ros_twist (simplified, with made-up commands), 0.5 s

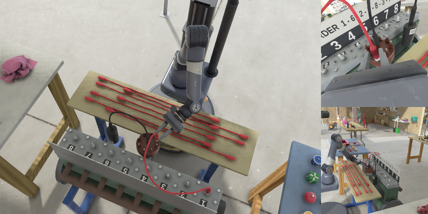R 531 37 105, 81 -47 -36, -50 -87 0, 27. Base. Camera 1100 217 1419, -47 -15 -87, -37 93 4

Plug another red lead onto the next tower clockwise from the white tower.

twist: {linear: {x: -0.136, y: 0.099, z: 0.036}, angular: {x: 0.09, y: 0.17, z: -0.11}}
gripper: {position: 0.055}
cmd_vel: {linear: {x: 0.000, y: 0.000}, angular: {z: 0.000}}
